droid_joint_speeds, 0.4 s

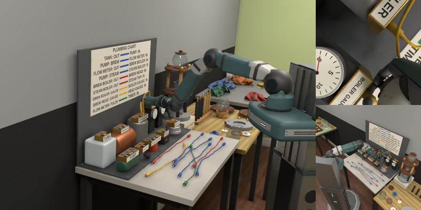R joints 55 75 73 -56 -87, 481 -667 208, -4 -100 -5, 100 -4 2, 0, tips 16 36 105, 18 57 109, 6 45 63. Torso joints 779. Base. Camera 851 1424 777, -19 -94 -27, -98 18 6

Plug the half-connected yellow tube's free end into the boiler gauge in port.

[0.01, 0.08, -0.05, -0.03, 0.00, 1.00, 0.000, 0.000, 0.000, 0.000, 0.000, 0.000, 0.000, 0.000, 0.000, -0.001, 0.000, 0.000, 0.002]
